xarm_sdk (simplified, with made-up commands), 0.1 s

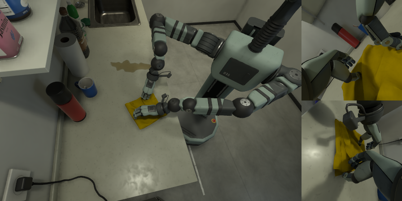R 425 -359 20, -5 -19 -98, 96 28 -10, 30, tips 13 18 104, 18 61 105, 3 61 105, -11 61 102. L 560 -323 24, 33 -38 -86, -56 65 -51, 29, tips 13 -19 104, 17 -61 106, 3 -61 105, -11 -61 102. Camera 822 -136 755, -44 -22 -87, -55 83 7
right.set_servo_cartesian([424.7, -358.7, 20.5, -174.1, 9.9, 107.1])
right.set_gripper_position(314)
right.move_thumb(12.6, 18.4, 104.2)
right.move_index(17.7, 60.9, 105.3)
right.move_middle(3.3, 60.6, 105.0)
right.move_ring(-10.5, 61.3, 102.4)
left.set_servo_cartesian([559.9, -323.1, 23.8, -149.6, 0.3, -139.0])
left.set_gripper_position(311)
left.move_thumb(12.6, -18.9, 104.0)
left.move_index(17.5, -60.9, 105.6)
left.move_middle(3.2, -61.0, 105.3)
left.move_ring(-10.8, -61.5, 101.9)

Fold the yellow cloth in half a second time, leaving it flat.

right.set_servo_cartesian([425.0, -359.0, 17.5, -174.1, 9.9, 107.1])
right.move_thumb(12.7, 18.2, 104.2)
right.move_index(17.6, 60.9, 105.2)
right.move_middle(3.3, 60.2, 104.9)
right.move_ring(-10.5, 61.2, 102.4)
left.set_servo_cartesian([560.2, -322.9, 22.8, -149.6, 0.3, -139.0])
left.set_gripper_position(356)
left.move_thumb(12.6, -13.9, 105.0)
